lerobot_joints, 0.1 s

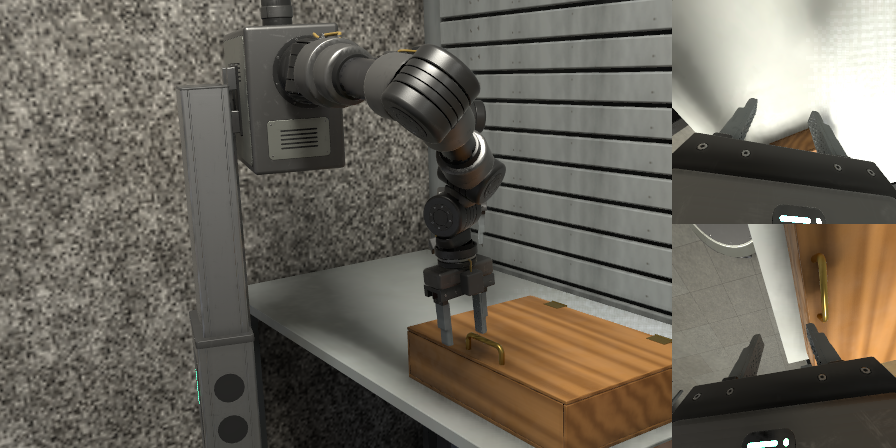R joints 77 83 -122 132 -50 -32 22, 253 -444 180, 8 2 -100, 96 26 8, 60. L joints 89 1 -115 95 -71 -5 -108, 462 53 212, 4 10 -99, 93 -38 0, 72. Torso joints 932. Base. Camera -230 -1606 639, 22 95 -21, 97 -24 -6
{"right_j1.pos": 77.3, "right_j2.pos": 83.4, "right_j3.pos": -121.8, "right_j4.pos": 132.5, "right_j5.pos": -50.0, "right_j6.pos": -31.5, "right_j7.pos": 22.4, "right_grip.pos": 55, "left_j1.pos": 88.8, "left_j2.pos": 0.6, "left_j3.pos": -115.3, "left_j4.pos": 95.4, "left_j5.pos": -70.6, "left_j6.pos": -5.2, "left_j7.pos": -107.5, "left_grip.pos": 65, "t1.pos": 932.5, "forward.pos": 0.0, "left.pos": 0.0, "turn_left.pos": 0.0}

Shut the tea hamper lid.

{"right_j1.pos": 74.2, "right_j2.pos": 91.8, "right_j3.pos": -123.1, "right_j4.pos": 133.0, "right_j5.pos": -39.4, "right_j6.pos": -32.4, "right_j7.pos": 9.2, "right_grip.pos": 55, "left_j1.pos": 88.8, "left_j2.pos": 0.7, "left_j3.pos": -115.3, "left_j4.pos": 95.5, "left_j5.pos": -70.6, "left_j6.pos": -5.2, "left_j7.pos": -107.5, "left_grip.pos": 65, "t1.pos": 932.5, "forward.pos": 0.0, "left.pos": 0.0, "turn_left.pos": 0.0}
